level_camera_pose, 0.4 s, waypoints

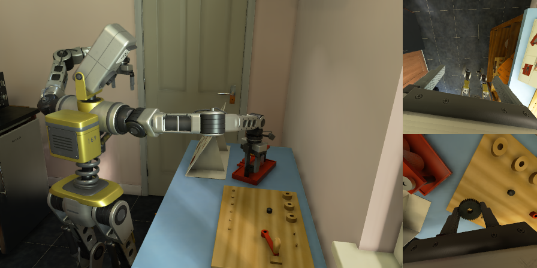R 235 627 1284, 0 100 -1, 57 -1 -82, 46. L -414 399 1762, 0 100 0, 92 0 -39, 110. Base. Camera 1626, 1 35 94, 100 -3 0
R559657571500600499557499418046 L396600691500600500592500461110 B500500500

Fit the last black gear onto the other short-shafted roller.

R565651602500600500556500417036
